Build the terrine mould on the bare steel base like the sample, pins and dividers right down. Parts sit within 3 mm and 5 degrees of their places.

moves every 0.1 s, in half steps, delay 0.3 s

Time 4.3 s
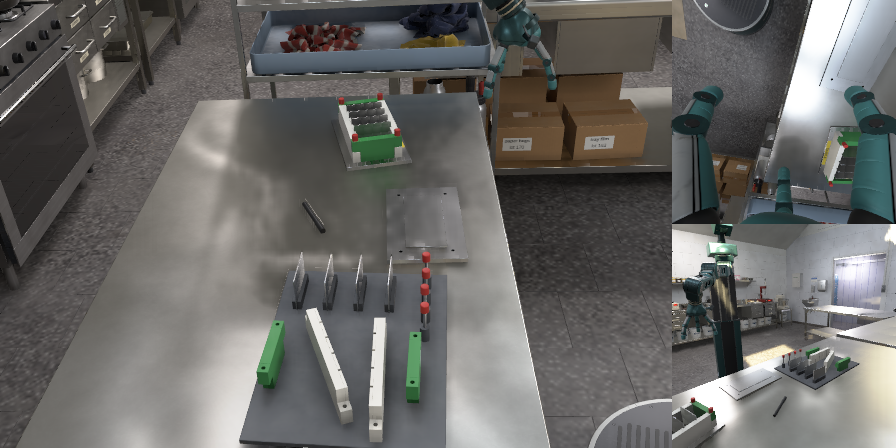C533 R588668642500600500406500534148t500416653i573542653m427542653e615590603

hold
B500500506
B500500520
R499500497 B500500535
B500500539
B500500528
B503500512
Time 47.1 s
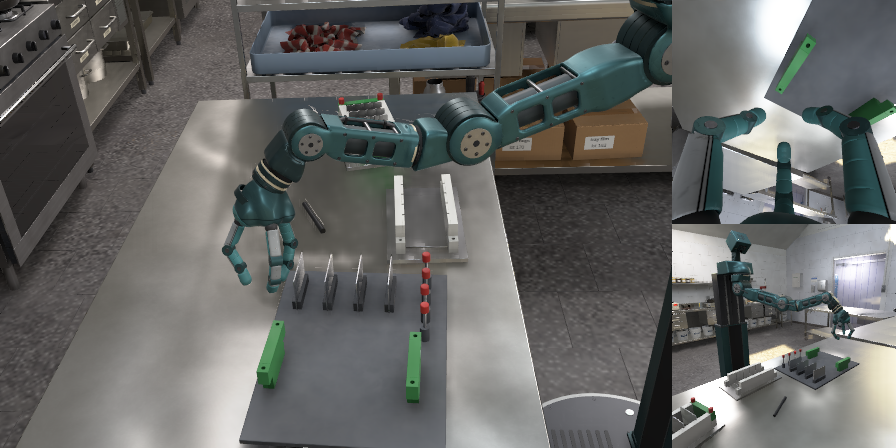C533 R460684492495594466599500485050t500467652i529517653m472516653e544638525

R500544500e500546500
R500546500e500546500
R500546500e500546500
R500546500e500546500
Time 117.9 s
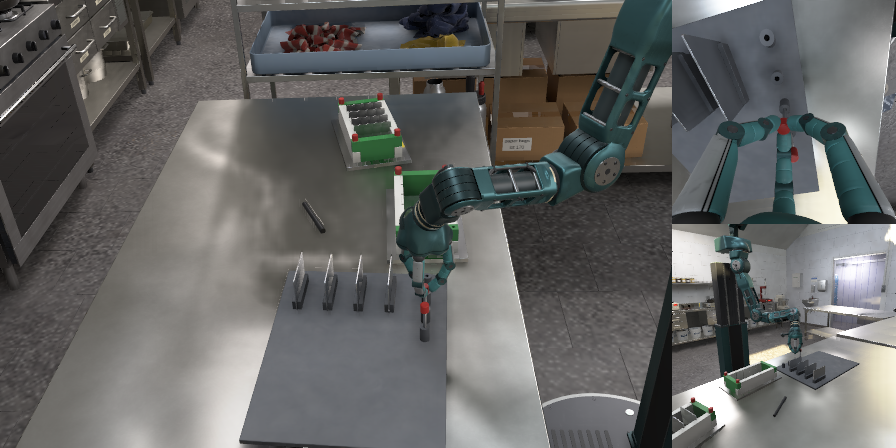C533 R527713520500600500564500423009t500487652i511506652m489506652e599660533

R500434500
R498424499
R498434499
R500454500
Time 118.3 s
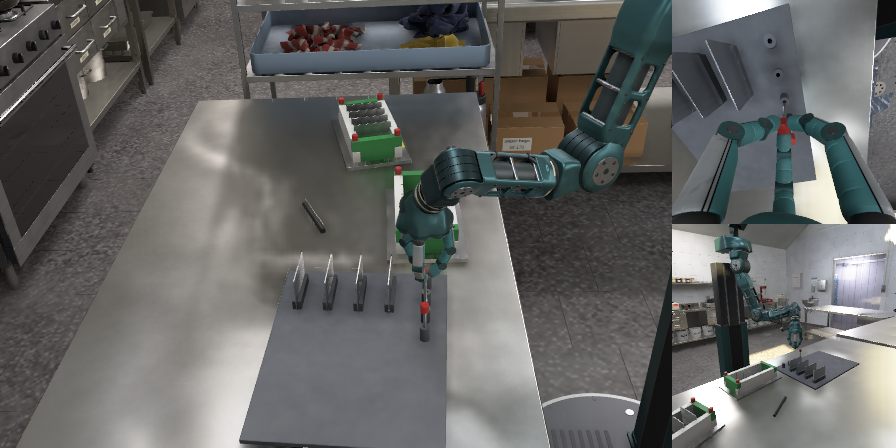C533 R527703520500600500564500423009t500487652i511506652m489506652e598659533

R500476500
hold
hold
R500500500
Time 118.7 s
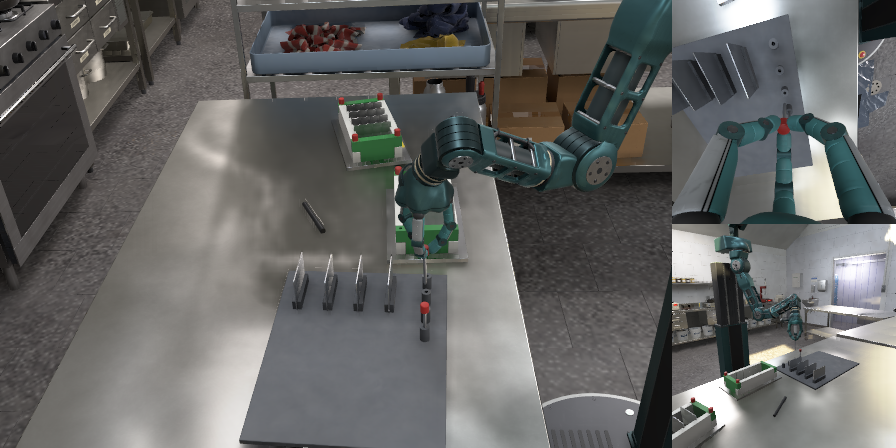C533 R527691520500600500564500423009t500487652i511506652m489506652e595658531

R501498503
R505488515
R511478529
R521474556
R530478578502500501500
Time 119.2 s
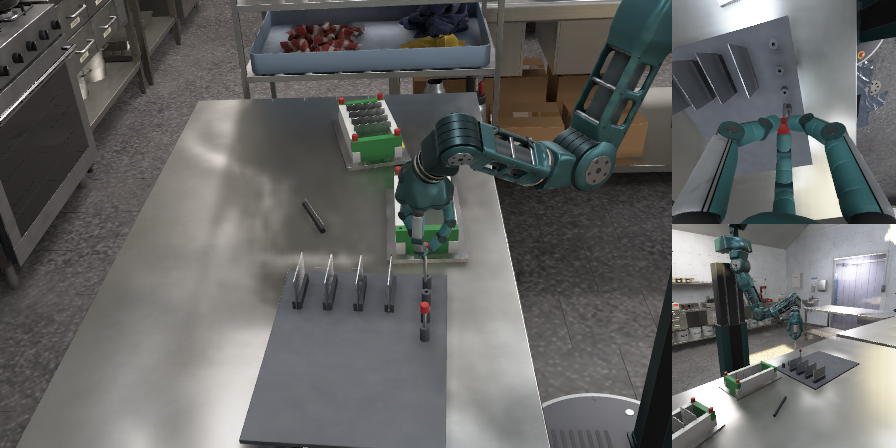C533 R527690521500600500564500423009t500487652i511506652m489506652e594658531

R534488592
R536496597
R535502599502500501500
R536508597
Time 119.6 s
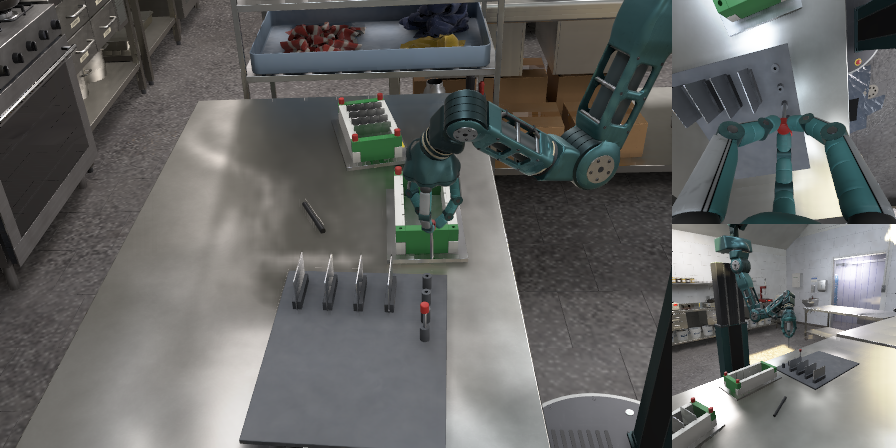C533 R533685536500600501564501423009t500487652i511506652m489506652e599660538

R536514597
R535520595501500503500
R532526590
R530530578
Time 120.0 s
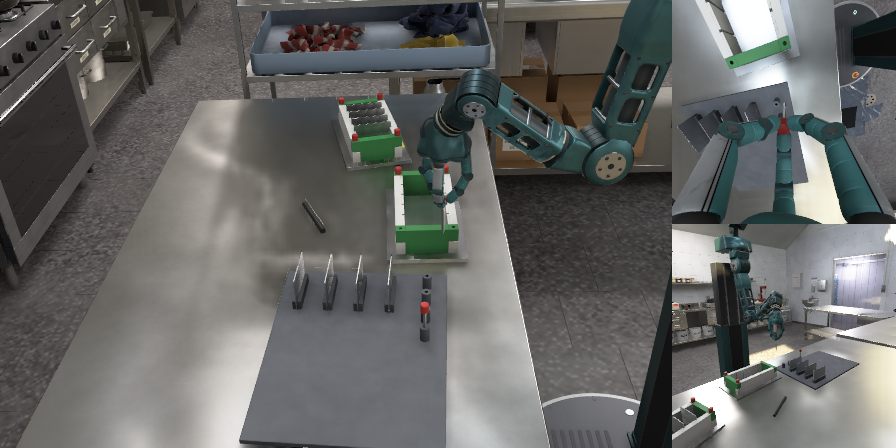C533 R540686554499600501564501423009t500487652i511506652m489506652e607662543

R521532556
R512530532
R504520512
R501512503
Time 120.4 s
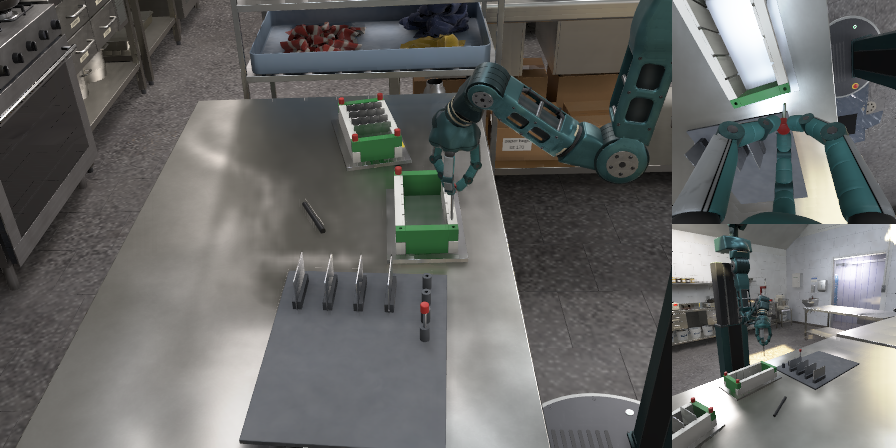C533 R546692572498600501564502423009t500487652i511506652m489506652e616664546

R500506500502502501500
hold
hold
hold
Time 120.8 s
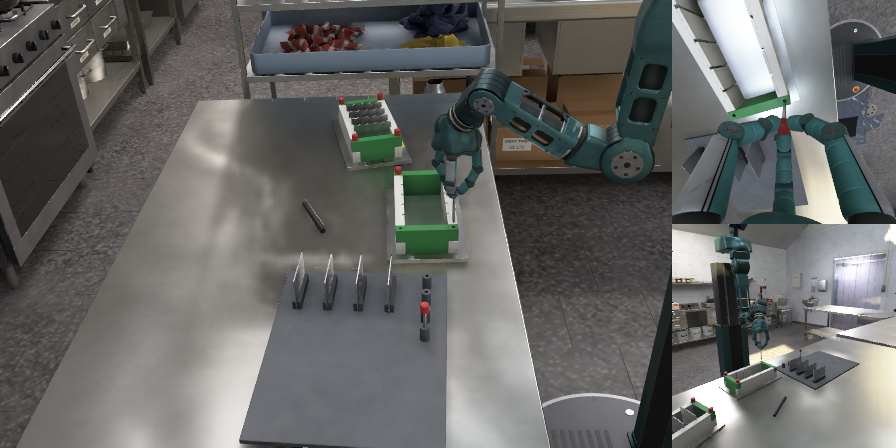C533 R547696575498600501564502423009t500487652i511506652m489506652e618664546

R500502500
R500508500502500501500
R500512500
R500512500
R500512500
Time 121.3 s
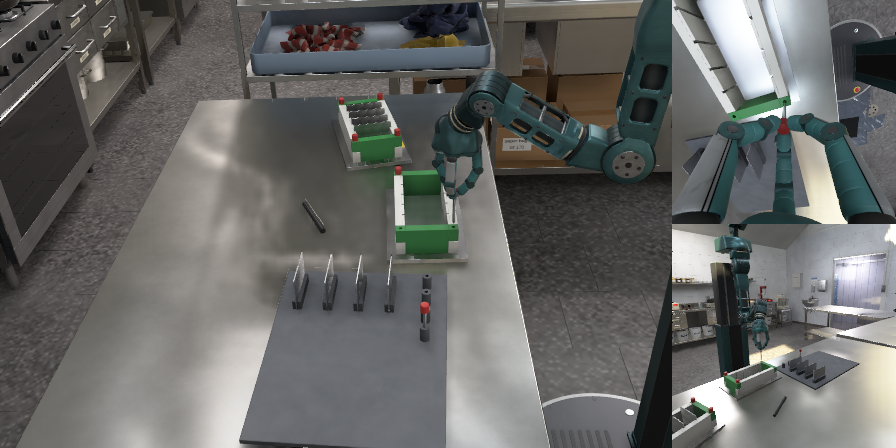C533 R547696575498600502564503423009t500487652i511506652m489506652e619664546

R500512500
R500510500
R500510500i478486484m522487484
R500512500
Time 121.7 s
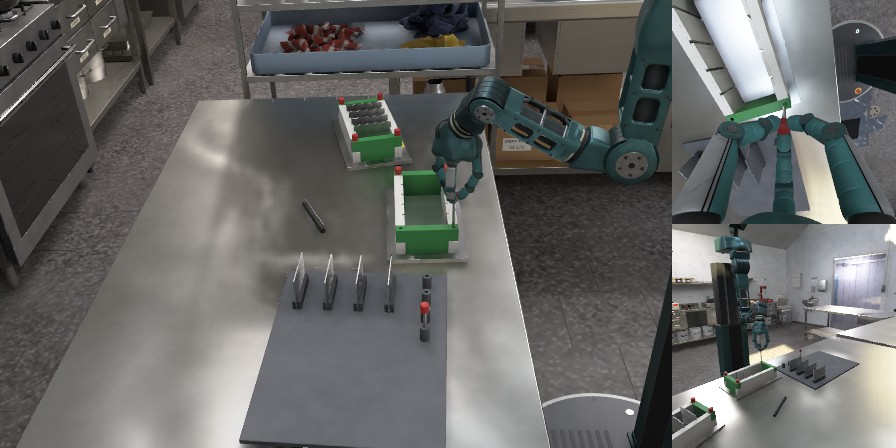C533 R547699575498600503564503423009t500487652i511506652m489506652e620664545

R500512500i478486484m522487484
R500512500i478486484m522487484
R500512500i478486484m522487484
R500512500i478486484m522487484
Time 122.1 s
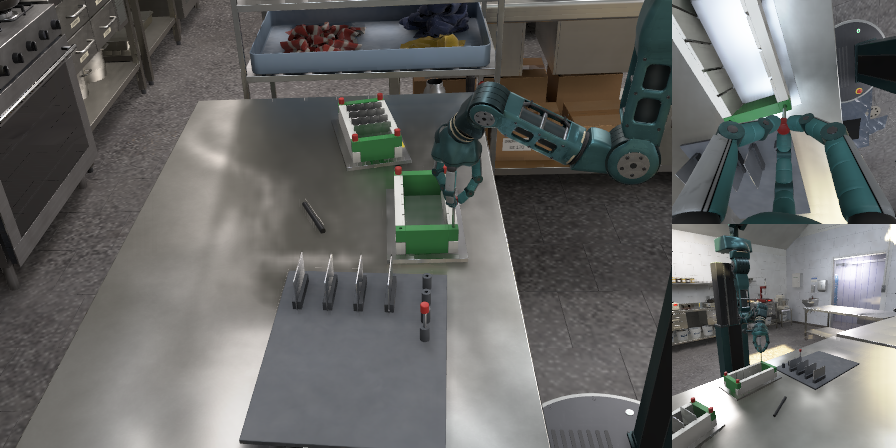C533 R547701575498600503564503423009t500487652i511506652m489506652e621664545

R500512500i478486484m522487484
R500510500i478486484m522487484
R500510500i478486484m522487484
R500512500i478486484m522487484
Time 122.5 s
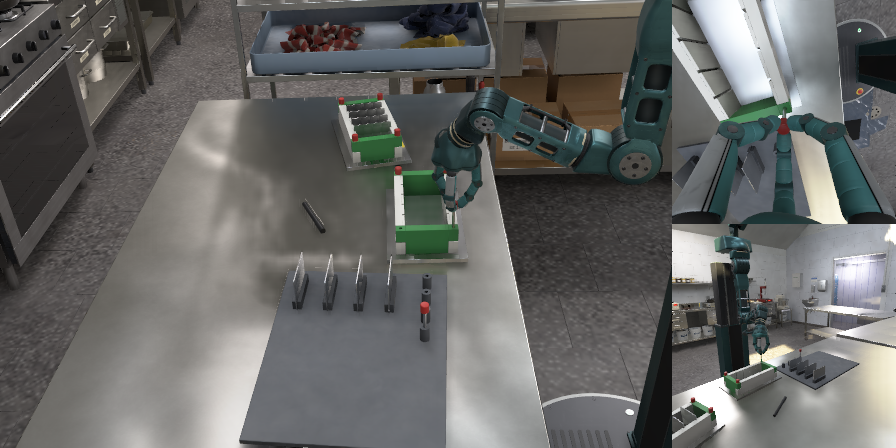C533 R547704575498600503564503423009t500487652i511506652m489506652e621664545

R500512500i478486484m522487484
R500512500i478486484m522486484
R500510500i478486484m522486484
R500512500i478486484m522486484
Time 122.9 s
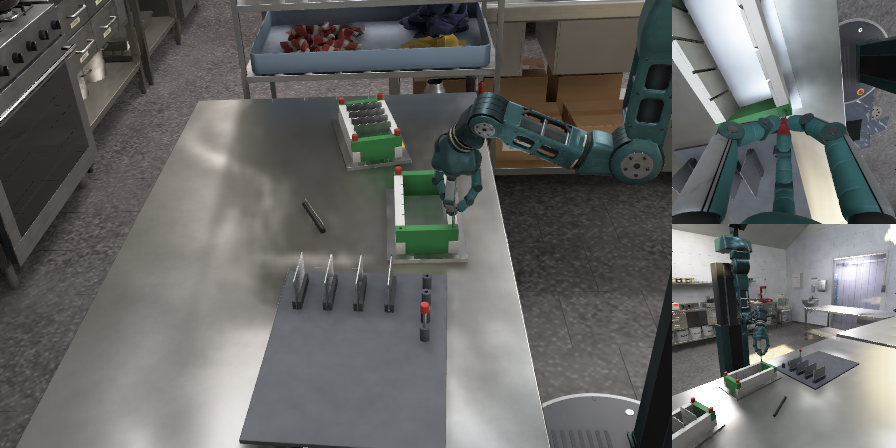C533 R547706575498600503564503423009t500487652i511506652m489506652e622664545

R500512500i478486484m522486484
R500512500i478486484m522486484
R500510500i478486484m522486484
R500512500i478486484m522486484
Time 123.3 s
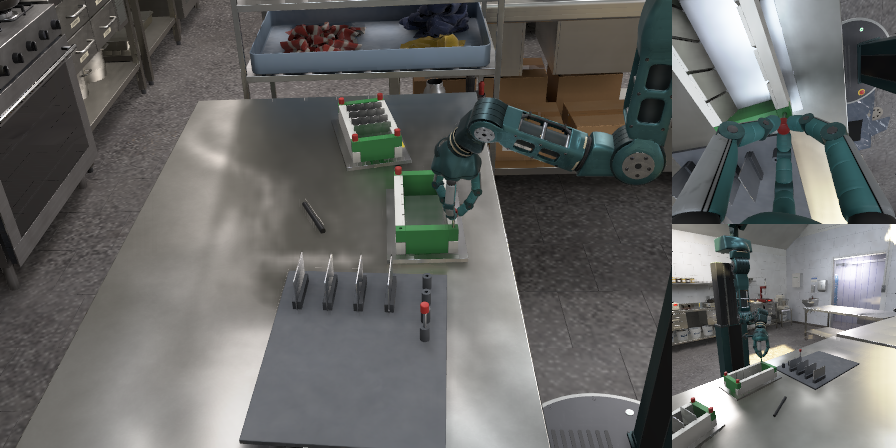C533 R547709575498600503564503423009t500487652i511506652m489506652e623664545

R500512500t500519489i478486484m522486484
R500512500i478486484m522486484
R500510500i478486484m522486484
R500512500i478485484m522486484
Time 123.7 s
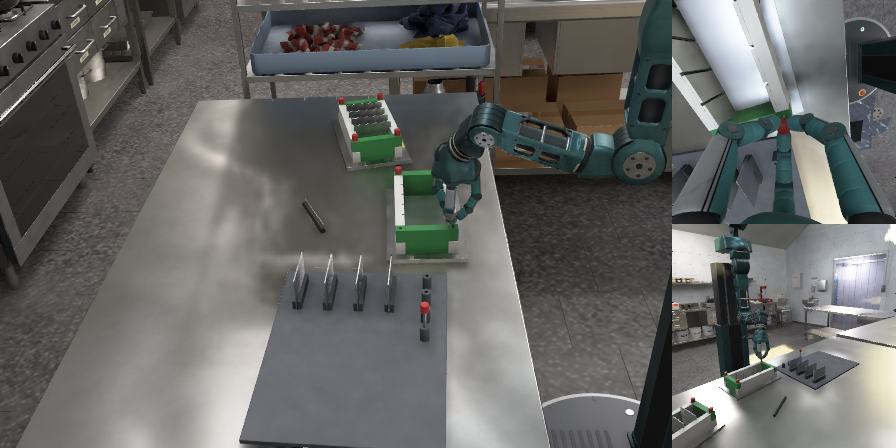C533 R547711575498600503564503423009t500487652i511506652m489506652e623664545

R500512500i479485484m522486484
R500512500i479485484m522486484
R500508500i479485484m522486484
Ri479485484m522486484
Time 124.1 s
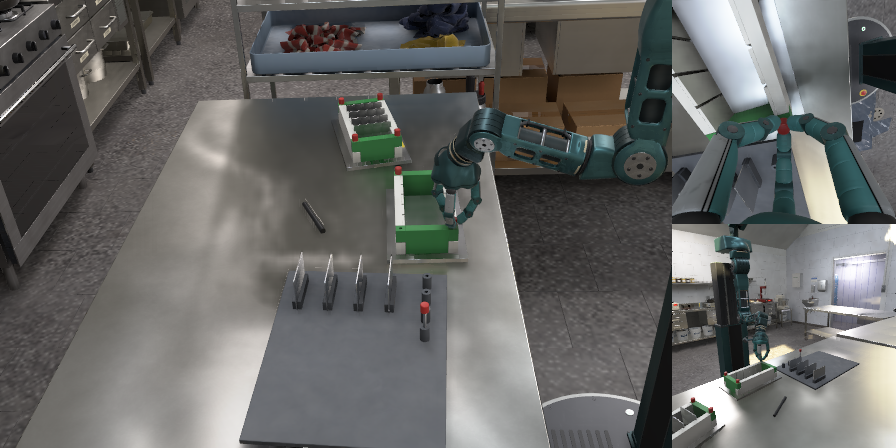C533 R547714575498600503564503423009t500487652i511506652m489506652e623664545

Ri479485484m522486484
Ri479485484m522486484
Rt500518489i480486485m521487485
Rt500509496i490493494m510493494
Rt500499500i499500500m501500500
Ri501500500m499500500
Rt500499500i501501500m499501500
Rt500499499i501501499m499501499
R500502500t500497499i502501499m498501499
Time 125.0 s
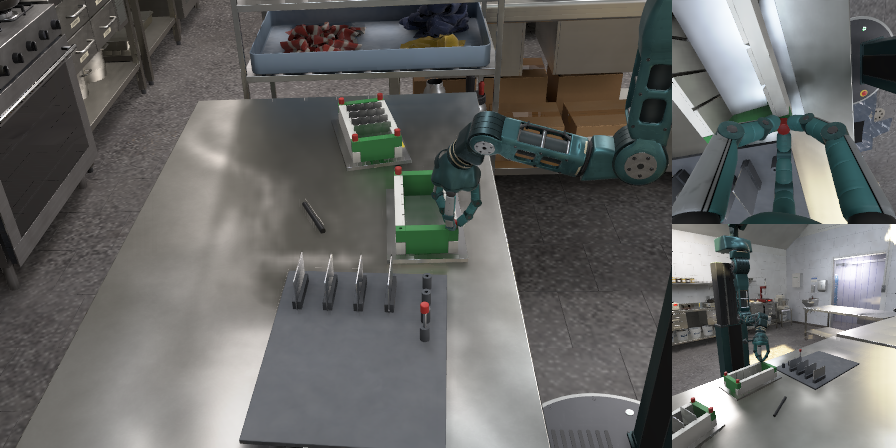C533 R547715575498600503564503423012t500485653i512507653m488507653e624664544

Rt500495500i504503500m495503500
hold
Rt500499501
Rm499500500
hold
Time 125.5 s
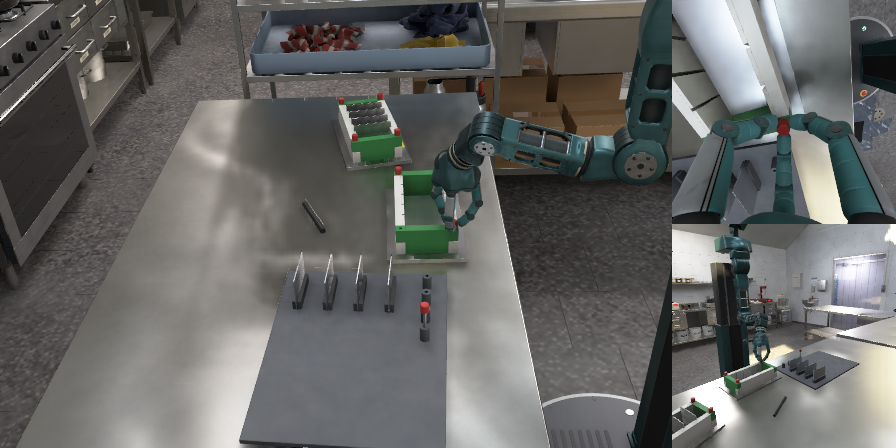C533 R547715575498600503564503423020t500481652i516509652m485509652e624664544

hold
R500480500t500497500i502501500m498501500
R499460497t500495500i504502500m496502500
R494442481500498500500
R487438457500494500500
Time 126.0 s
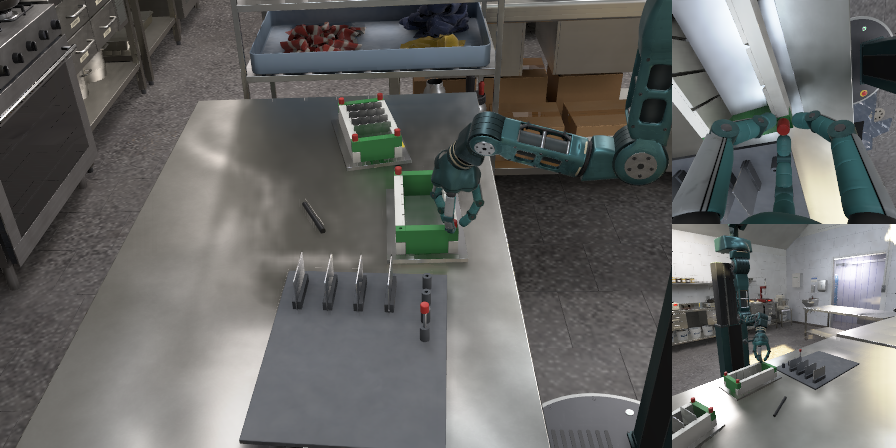C533 R547715575498600503564503423023t500480653i517510653m483510652e624664544

R479448433501492498500
R473462414499490497500
R470476405499490497500
R470486405498490499500
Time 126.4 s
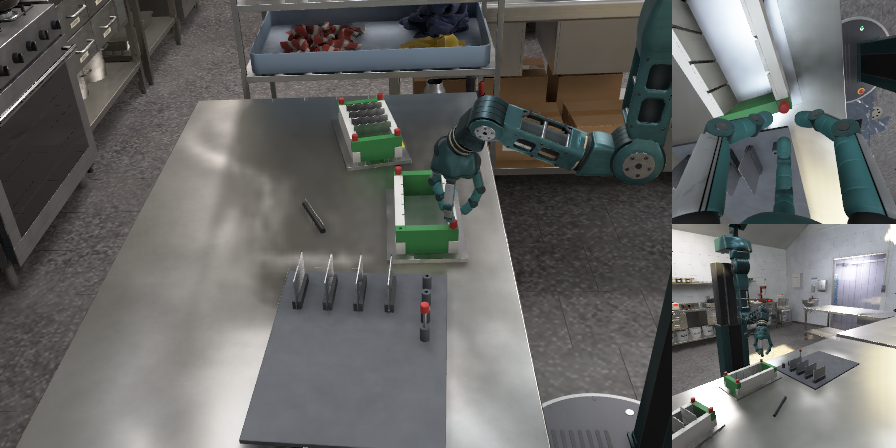C533 R546705571497600503565504424031t500476653i521512653m479512652e622664545

R470492403498490499500
R468496402498490499500
R468500402498488499500
R470506403498488499500
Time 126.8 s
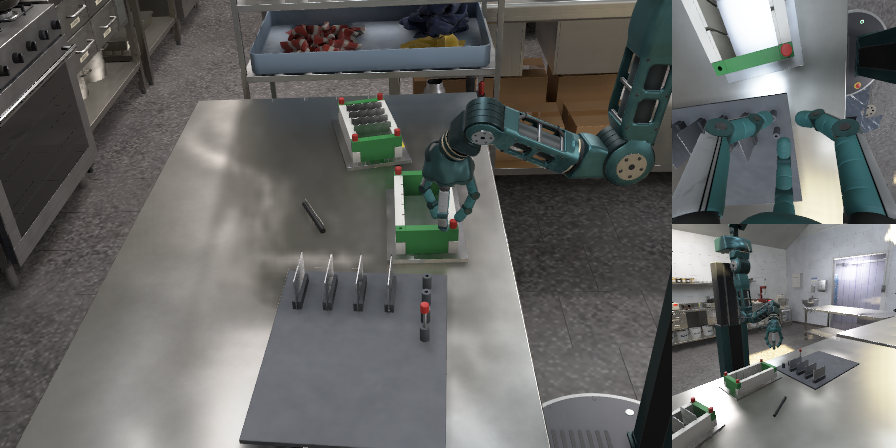C533 R540699552498600503570503429032t500476653i521512653m479512652e615664544

R470510403497490497500
R470514405497490497500
R472520410498490499500
R475526419497490501500
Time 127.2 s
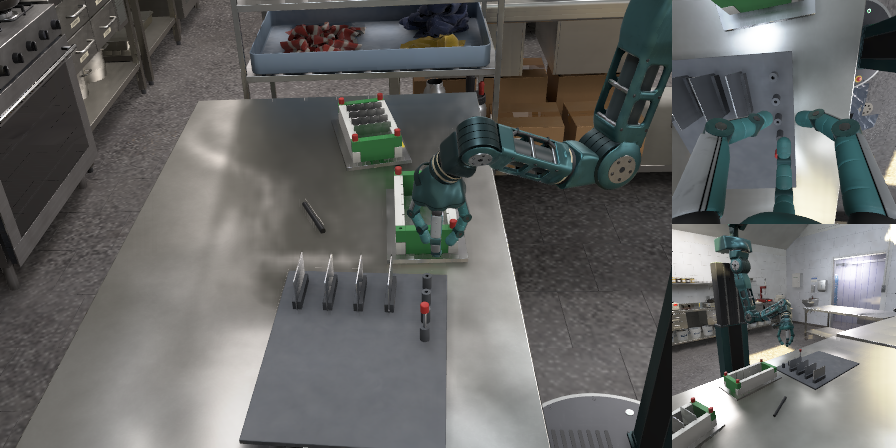C533 R533699531499600502576502435032t500476653i521512653m479512652e607662539

R482526443
R488524466498496499500
R495518485
R499510496
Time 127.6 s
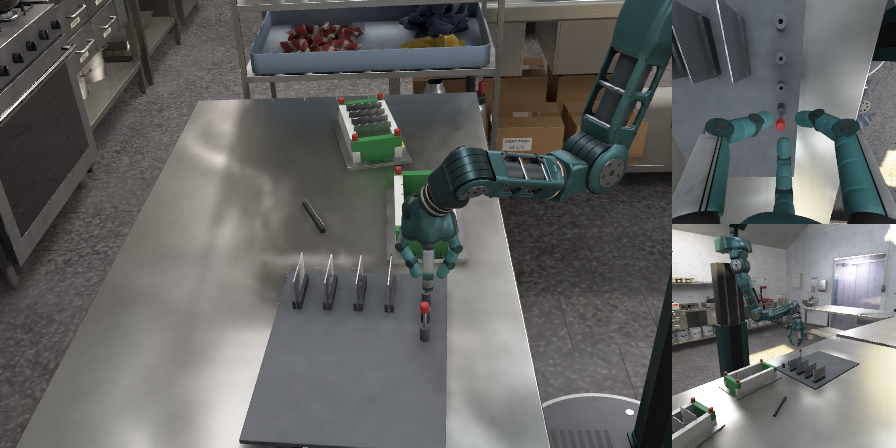C533 R528703512500600501581501441032t500476653i521512653m479512652e599659531

R500506500
hold
hold
hold
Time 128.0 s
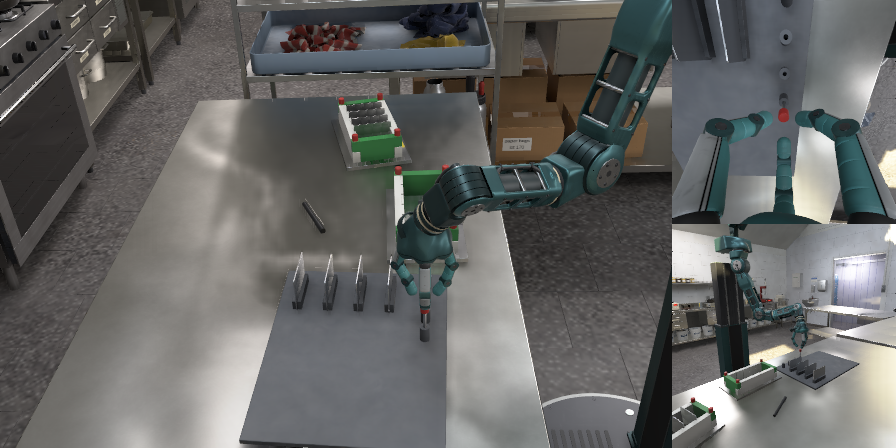C533 R526707507500600501582500442032t500476653i521512653m479512652e597658529

R500514500
R501528503
R501530503
R500524500
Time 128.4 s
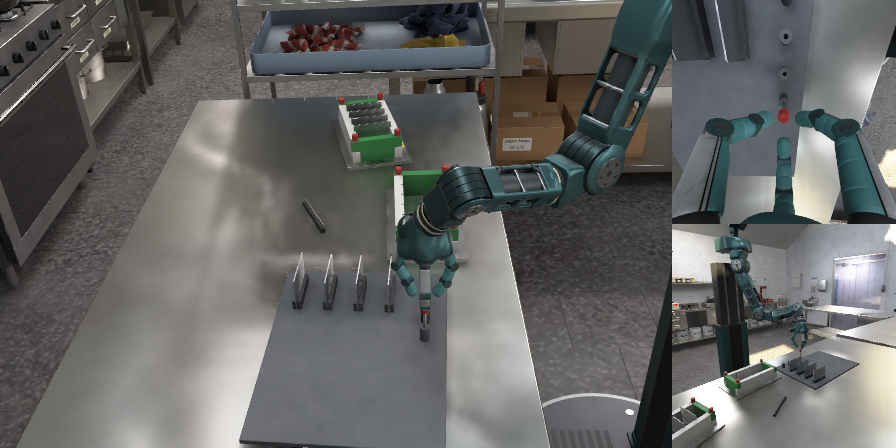C533 R526707507500600501582500442032t500476653i521512653m479512652e597658529

R500514500
hold
hold
Rt500504500i497498500m502499500
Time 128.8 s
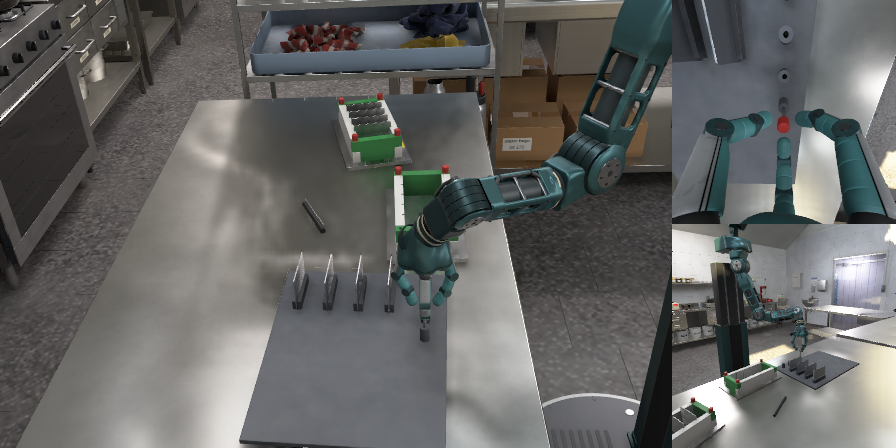C533 R526713507500600501582500442032t500476653i521512653m479512652e598659529

Rt500506500i495497500m504497500
Rt500506500
Rt500506500i495497500m504497500
Rt500506500i495497500m505497500
Rt500506500i495497500
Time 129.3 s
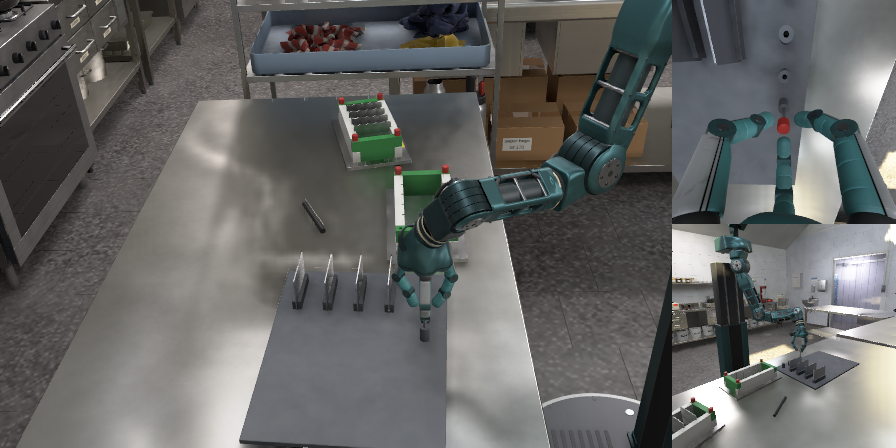C533 R526713507500600501582500442027t500479653i519511653m480511653e598659529

Rt500506500i495497500m505497500
Rt500501500i499499500m505497500
Rt500505498i495497497m504497498
Rt500512493i485491491m513493492
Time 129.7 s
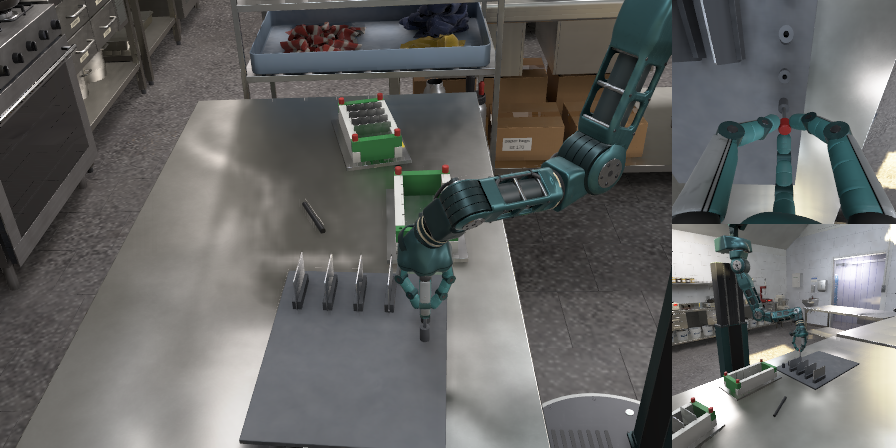C533 R526713507500600501582500442014t500486653i514508653m486508653e598659529

Rt500516491i481489487m517490488
Ri481489488
hold
Rt500514493m516491490
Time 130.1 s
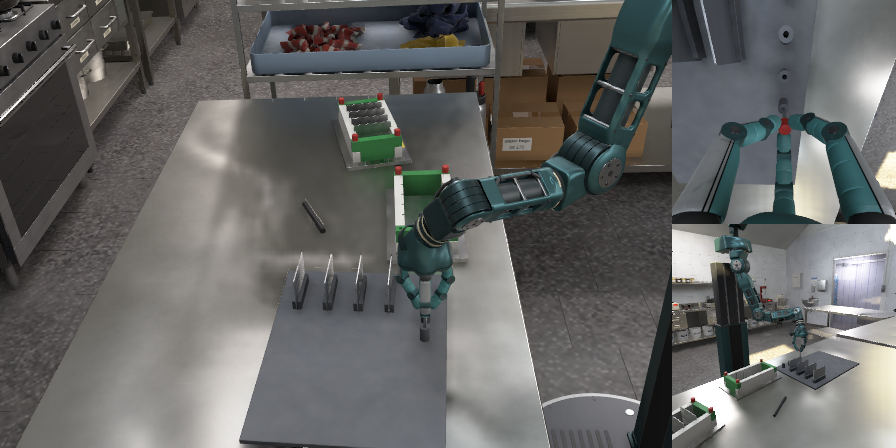C533 R526713507500600501582500442011t500488653i513507653m488507653e598659529

R500496500i482490489
R500484500
R500468500
R500456500
R500448500
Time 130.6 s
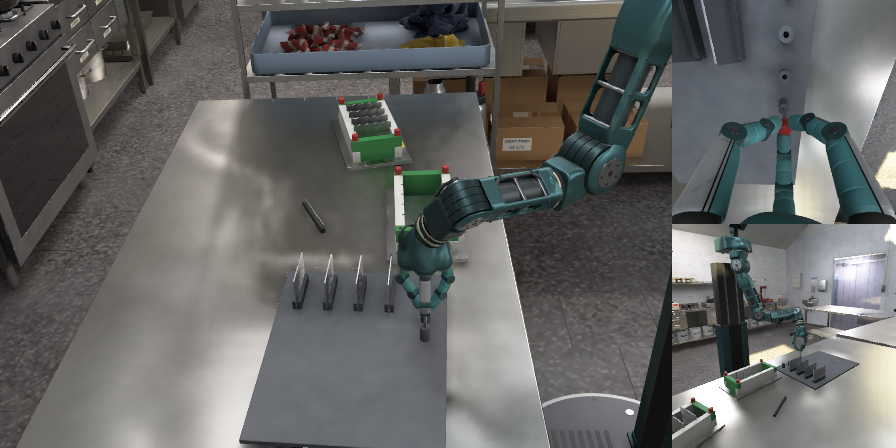C533 R526713508500600501582500442009t500488652i512507652m488507652e598659529

R500434500
R500424500
R500434500
R500454500t500516491i480488487m519490488
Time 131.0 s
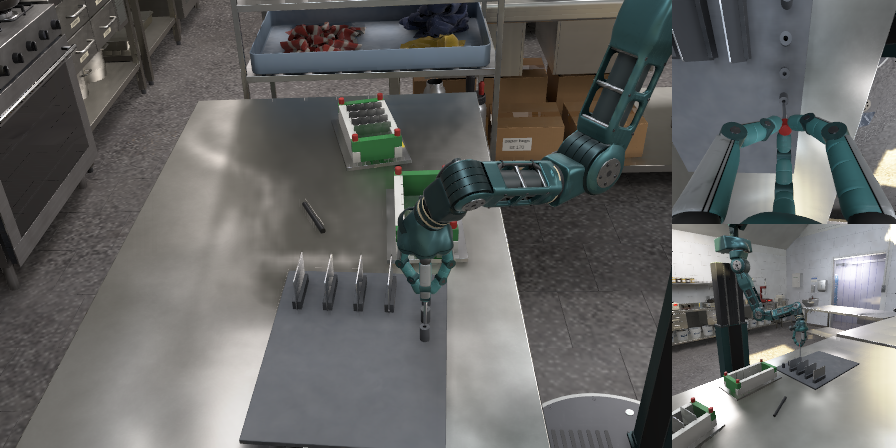C533 R526701508500600500582500442009t500488652i512507652m488507652e596658529

R498476499t500514493i482489489m517491490
Rm516491490
R500500500
hold
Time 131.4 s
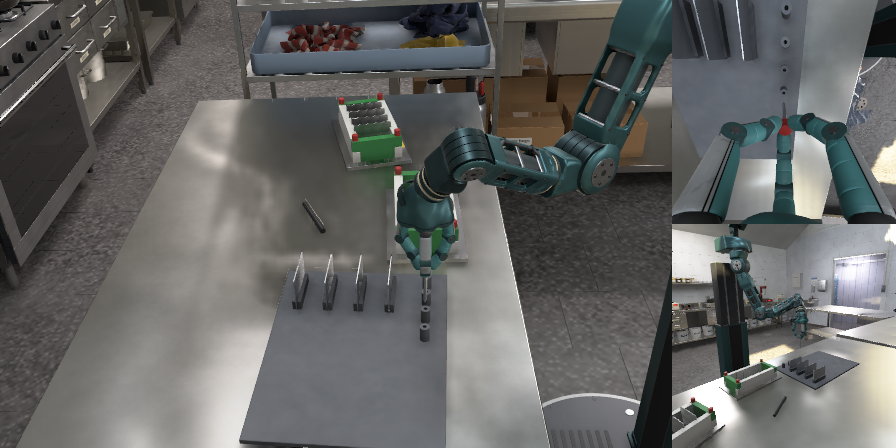C533 R526691507500600500582500442009t500488652i512507652m488507652e594657528

R501498503
R499488515
R497478533
R494476559
R492480584
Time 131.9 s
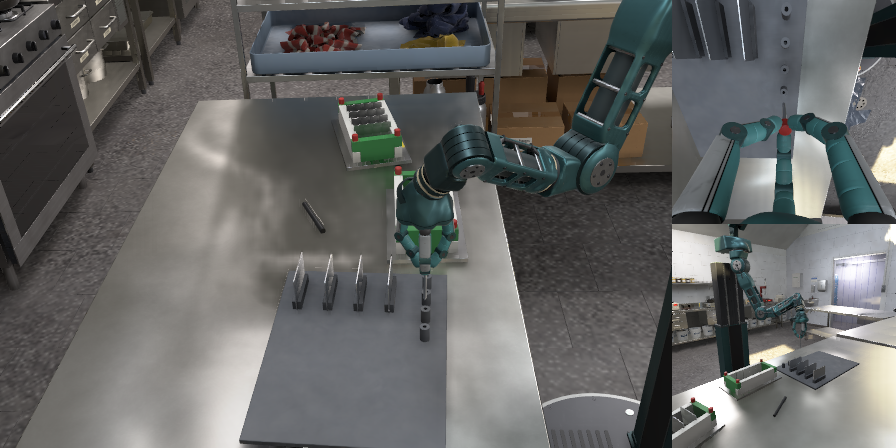C533 R526690508500600501582500442009t500488653i512507652m488507652e594657527

R491488599
R490492602498500499500
R490498602
R490502602
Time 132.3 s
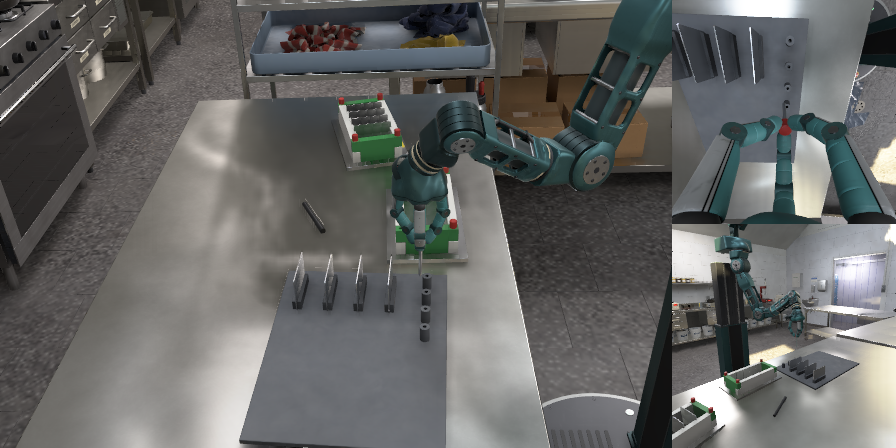C533 R525685522500600500582500442009t500488653i512507652m488507652e594658532

R490508602
R490512602501500498500
R489516604
R490518602
